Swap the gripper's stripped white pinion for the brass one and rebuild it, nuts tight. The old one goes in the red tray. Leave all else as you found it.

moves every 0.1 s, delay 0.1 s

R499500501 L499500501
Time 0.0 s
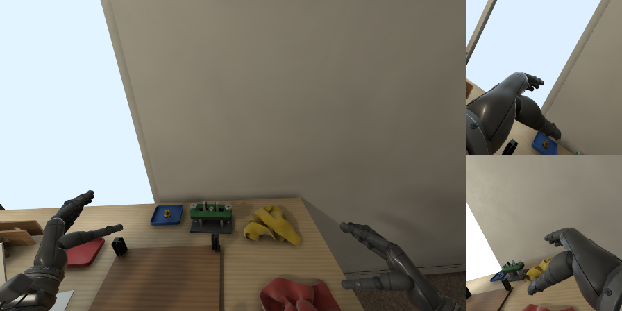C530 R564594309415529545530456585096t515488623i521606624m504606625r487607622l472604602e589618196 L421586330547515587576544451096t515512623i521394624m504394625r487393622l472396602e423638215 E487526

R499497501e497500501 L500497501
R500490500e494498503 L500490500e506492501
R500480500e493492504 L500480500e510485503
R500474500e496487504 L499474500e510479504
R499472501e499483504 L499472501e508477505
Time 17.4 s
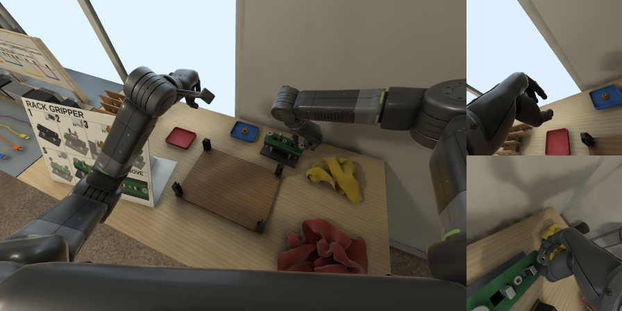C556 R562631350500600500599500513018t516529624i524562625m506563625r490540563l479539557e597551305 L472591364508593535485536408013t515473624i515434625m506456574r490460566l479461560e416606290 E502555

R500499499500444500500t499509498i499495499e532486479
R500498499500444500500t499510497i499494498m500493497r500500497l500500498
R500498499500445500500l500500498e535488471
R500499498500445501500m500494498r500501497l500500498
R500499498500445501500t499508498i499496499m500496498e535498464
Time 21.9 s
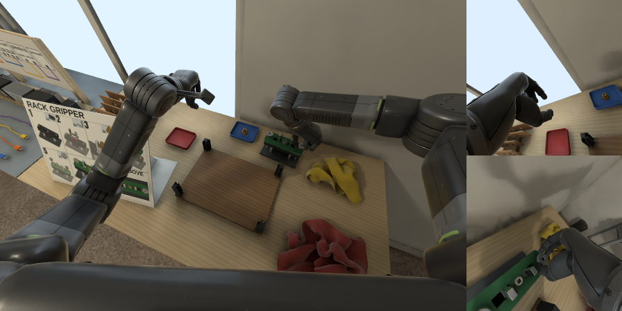C556 R562631350500600500600500499018t516530624i524562625m506564625r490540563l479539557e597559304 L472591364508593535485536408013t515473624i515434625m506456574r490460566l479461560e416606290 E502555

R500498498500446500500t499509498r500500497l500500498
R501498498500444500500t499510498r500500497l500500498
R501499498500444500500t499510497l500500498e535487473
R500499499500443500500r500501497l500501498
R500499499500443500500t498511497l500501498e534487467
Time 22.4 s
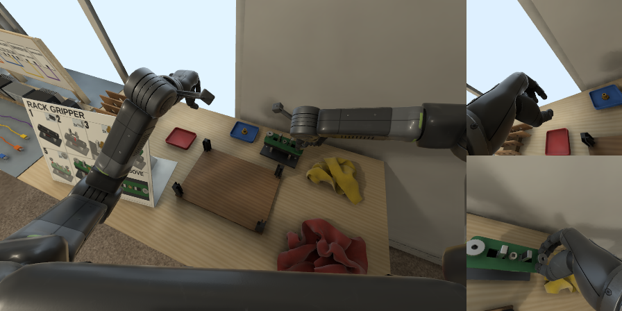C556 R562631350500600500561500579017t516530624i523562625m506563625r490540559l479540553e613551293 L472591364508593535485536408013t515473624i515434625m506456574r490460566l479461560e416606290 E502555

R501499498500444500500t499507498i500496499m500495498r500501499
R501499498501446501500t500502500i500499500m500499500r500499501l500500501e524488471
R501499499501452501500t500499500i500501500m500501500
R500499499501485501500t500498500i500502500m500501500e507504490
R500499499500524500500t500498500i500502500m500502500l500499500
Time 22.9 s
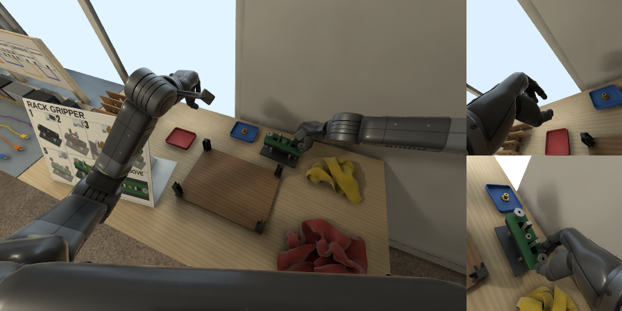C556 R562631350500600500477500597020t517529624i524564625m506565625r490540558l478541553e622547282 L472591364508593535485536408013t515473624i515434625m506456574r490460566l479461560e416606290 E502555

R500499499500548500500t499498500i500502500m500502500
R499499500501554500500e476512529
R499498500501556500500t500499500
R499498501500556499500
R499498500500557499500t500499500m500501500r500500502l500500502e462508533
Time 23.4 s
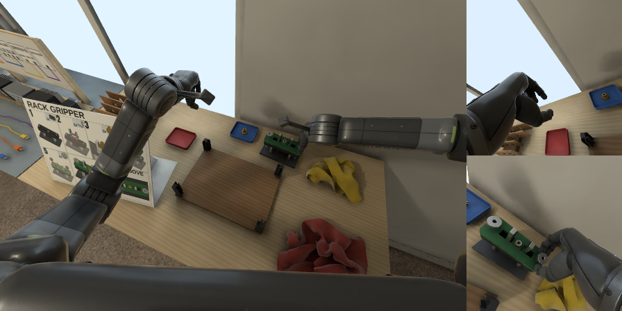C556 R562631350499600500556500583024t516527624i524566625m506567625r490540558l478540553e612555294 L472591364508593535486536408013t515473624i515434625m506456574r490460566l479461560e416606290 E502555

R499499499500557499500t499502500i500499500m500498500r500501508l501499507
R499498500500556499500t499505500i500496500m500495500e463510525
R499499499499553499500t499505500
R500498500499521499500t499500500i500495500m500495500
R500499499500480500500t500502499i500499500m500498499e510493495
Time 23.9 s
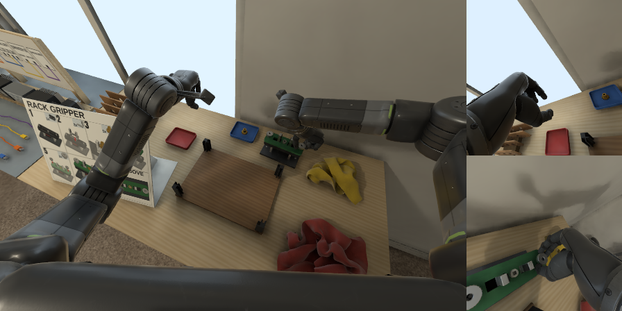C556 R562631350500600500600500504020t515529625i524563625m507564626r490541566l479539560e597560304 L472591364508593535486536408013t515473624i515434625m506456574r490460566l479461560e416606290 E502555

R500499498500452500500t501506498i499498499m500496498r500500499l500500499
R500498498500445500500t501512497i499497499m500495498r500500497l500500497
R500498499500444500500t500513497i499495499m500494498l501500497e535485474
R500498499500444500500t499512497i499494498r500500497
R500498499500444500500m499494497r500500497l501501497e535486467
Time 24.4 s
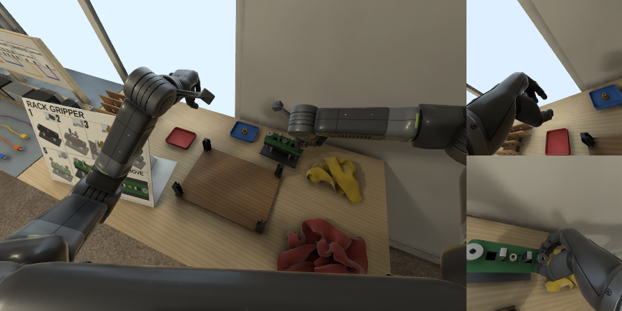C556 R562631350500600500565500576018t517530624i524563626m507563626r491541563l479539557e612553293 L472591364508593535485536408013t515473624i515434625m506456574r490460566l479461560e416606290 E502555

R501499499500444500500t499509498i499496499m499495498l500500498
R501498499500445501500t499504499i500498500m500498499r499500500l500500499e525488470
R501499499500447501500t500499500i500500501m501500500r500500502l500500502
R500499499501474501500i500501500m501501500l500500502e510499486
R500499500501515500500t500498500i500501500m500502500
